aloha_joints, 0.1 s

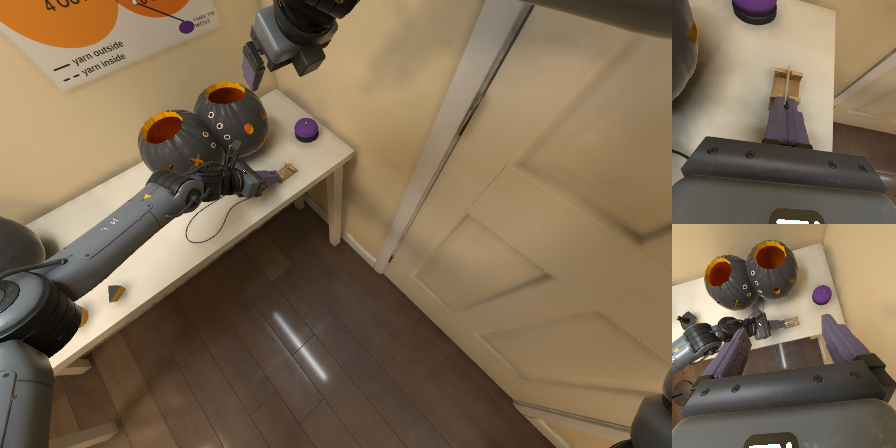R joints 131 18 -112 83 -56 13 -42, 650 -26 378, 58 27 -77, 42 -91 0, 94. L joints 79 24 -103 59 -20 17 -104, 723 53 22, 42 -67 -62, -85 -53 0, 4. Torso joints 441. Base. Camera 222 -15 635, 45 -11 -89, -24 -97 0
[1.384, 0.424, -1.797, 1.033, -0.352, 0.304, -1.811, 0.04, 2.286, 0.308, -1.947, 1.441, -0.972, 0.220, -0.732, 1.00, 0.441, 0.000, 0.000, 0.000]

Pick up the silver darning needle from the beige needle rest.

[1.393, 0.430, -1.795, 1.044, -0.359, 0.301, -1.807, 0.00, 2.286, 0.307, -1.947, 1.441, -0.972, 0.220, -0.732, 1.00, 0.441, 0.000, 0.000, 0.000]
